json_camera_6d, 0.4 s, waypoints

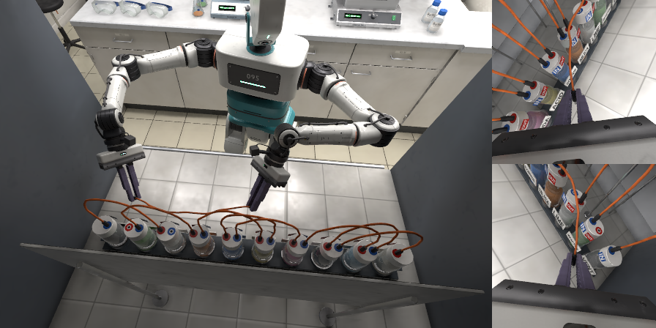R -374 108 850, 15 94 30, -71 32 -63, 11. L 21 136 836, -37 85 38, -53 -53 67, 11. Base. Camera 907, 1 -55 -83
{"right": {"position": [-0.374, 0.108, 0.850], "rotation": [0.690, 0.115, -0.714, -0.707, 0.317, -0.632], "gripper": 0.011}, "left": {"position": [0.021, 0.136, 0.836], "rotation": [-0.766, -0.047, -0.641, -0.526, -0.529, 0.666], "gripper": 0.011}, "base": [0.000, 0.000, 0.000]}

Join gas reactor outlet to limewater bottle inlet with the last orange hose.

{"right": {"position": [-0.389, 0.102, 0.808], "rotation": [0.404, -0.068, -0.912, -0.907, 0.101, -0.409], "gripper": 0.000}, "left": {"position": [-0.042, 0.127, 0.793], "rotation": [-0.496, -0.184, -0.849, -0.745, -0.412, 0.525], "gripper": 0.000}, "base": [0.000, 0.000, 0.000]}
